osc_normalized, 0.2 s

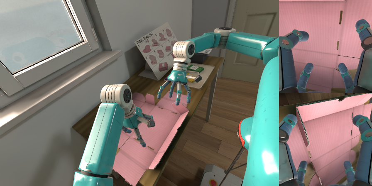R 420 -66 853, -1 55 -83, 81 50 32, 119, tips 0 -67 123, 66 0 124, 0 66 124, -66 0 124. L 475 125 834, 1 -22 -98, -70 69 -16, 102, tips 0 71 123, 46 0 123, 0 -45 123, -46 0 123. Base. Camera 205 341 1273, 57 -55 -61, -78 -59 -20

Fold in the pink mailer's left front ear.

[0.100, 0.146, -0.003, -0.376, -0.078, 0.141, -0.89, 0.000, 0.003, 0.008, 0.000, 0.000, 0.000, 0.000, 0.000, 0.000, 0.000, 0.000, 0.000, -0.257, 0.139, 0.098, -0.269, 0.116, 0.126, -0.13, 0.000, -0.143, 0.006, -0.085, 0.000, -0.018, 0.000, 0.078, -0.018, 0.085, 0.000, -0.018, 0.000, 0.000, 0.000]
